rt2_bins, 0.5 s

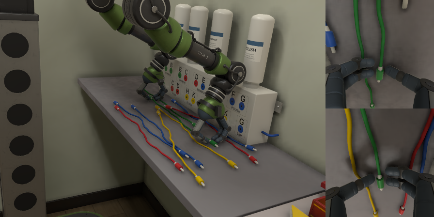R 424 -277 1, 7 -13 -99, 100 -5 8, 18, tips 0 -17 128, 12 18 131, -12 18 131. L 438 168 1, 9 11 -99, -99 11 -8, 19, tips 0 18 128, 12 -18 131, -12 -18 131. Base. Camera -193 -993 436, 48 81 -34, 87 -48 9

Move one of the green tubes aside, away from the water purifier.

0 128 128 128 128 128 128 212 128 128 129 128 126 127 128 125 128 128 128 127 128 128 128 213 128 127 129 128 130 128 128 130 128 128 128 128
